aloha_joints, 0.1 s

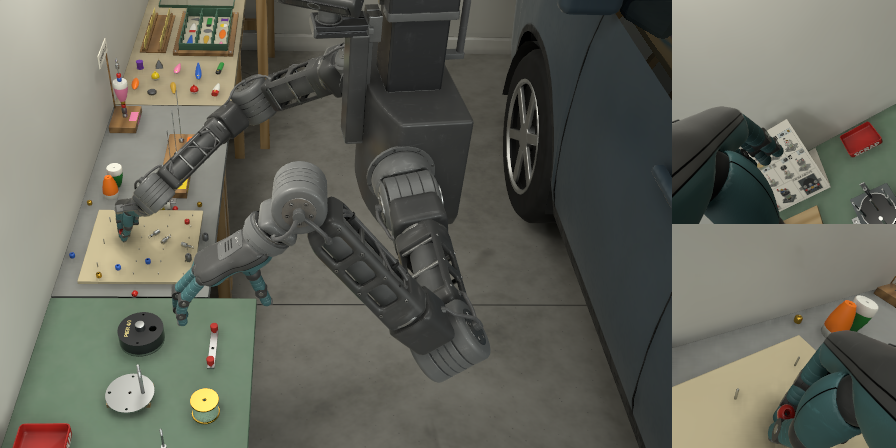R joints 53 32 -77 78 22 -82 125, 629 -242 25, 22 10 -97, 40 -92 0, 0, tips 15 42 124, 16 56 126, 7 44 69, -10 41 62. L joints -10 85 60 104 90 -104 10, 382 529 552, 0 0 -100, -100 0 0, 96, tips 15 12 123, 21 -106 124, 4 -106 125, -13 -107 122. Torso joints 456. Base. Camera 375 1339 1389, -14 -75 -65, -99 15 4
[-0.170, 1.483, 1.049, 1.819, 1.569, -1.810, 0.176, 1.00, 0.015, 0.012, 0.123, 0.021, -0.106, 0.124, 0.004, -0.106, 0.125, -0.013, -0.107, 0.122, 0.926, 0.561, -1.351, 1.362, 0.379, -1.433, 2.184, 0.00, 0.015, 0.042, 0.124, 0.016, 0.056, 0.126, 0.007, 0.044, 0.069, -0.010, 0.041, 0.062, 0.456, 0.000, 0.000, 0.000]

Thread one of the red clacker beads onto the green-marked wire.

[-0.170, 1.483, 1.049, 1.819, 1.569, -1.810, 0.176, 1.00, 0.015, 0.012, 0.123, 0.021, -0.106, 0.124, 0.004, -0.106, 0.125, -0.013, -0.107, 0.122, 0.928, 0.557, -1.354, 1.358, 0.377, -1.440, 2.181, 0.00, 0.015, 0.037, 0.124, 0.015, 0.061, 0.126, 0.007, 0.044, 0.069, -0.010, 0.041, 0.061, 0.456, 0.000, 0.000, 0.000]
